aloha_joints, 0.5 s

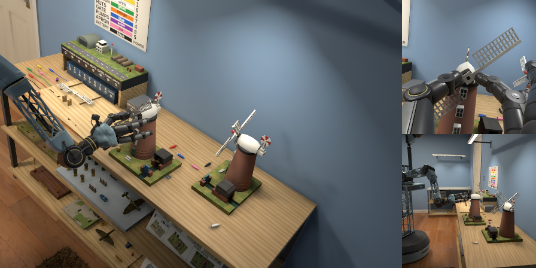R joints 13 75 -21 66 -36 -87 123, 1047 -211 247, 85 46 24, 45 -89 13, 21, tips 0 -24 176, 30 103 172, 0 20 177, -30 105 172. Torso joints 578. Base. Camera 727 -1402 1106, 39 71 -58, 92 -36 18
[0.233, 1.310, -0.361, 1.153, -0.633, -1.511, 2.141, 0.14, 0.000, -0.024, 0.176, 0.030, 0.103, 0.172, 0.000, 0.020, 0.177, -0.030, 0.105, 0.172, 0.578, 0.000, 0.000, 0.000]

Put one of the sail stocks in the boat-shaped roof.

[0.228, 1.327, -0.353, 1.112, -0.629, -1.482, 2.147, 0.04, 0.000, -0.021, 0.175, 0.030, 0.104, 0.172, 0.000, 0.013, 0.175, -0.030, 0.104, 0.171, 0.578, 0.000, 0.000, 0.000]
